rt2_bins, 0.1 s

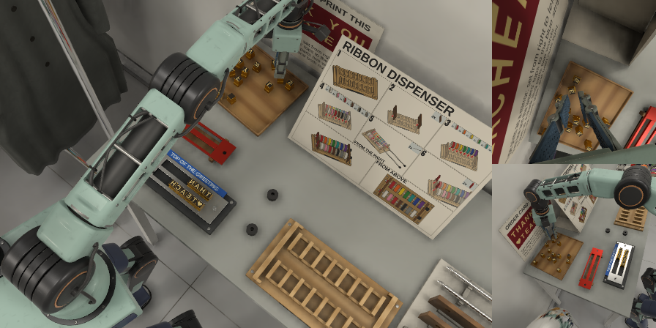R 687 207 76, -1 0 -100, -62 -78 1, 22. Camera 171 -299 1129, 25 30 -92, 81 -59 3

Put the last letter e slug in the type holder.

0 128 128 125 128 128 128 214
